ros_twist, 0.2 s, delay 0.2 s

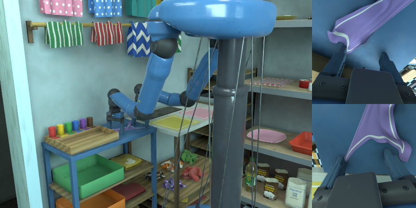R 553 -90 743, 0 2 -100, 97 24 0, 85. L 562 103 743, 2 -1 -100, -95 -32 -1, 73. Base. Camera -747 1151 1323, 66 -71 -24, -73 -68 -1

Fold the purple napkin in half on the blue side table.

right_twist: {linear: {x: -0.014, y: -0.024, z: 0.000}, angular: {x: -0.03, y: 0.01, z: -0.32}}
right_gripper: {position: 0.086}
left_twist: {linear: {x: -0.030, y: 0.004, z: 0.000}, angular: {x: 0.01, y: -0.02, z: -0.42}}
left_gripper: {position: 0.083}
cmd_vel: {linear: {x: 0.000, y: 0.000}, angular: {z: 0.00}}
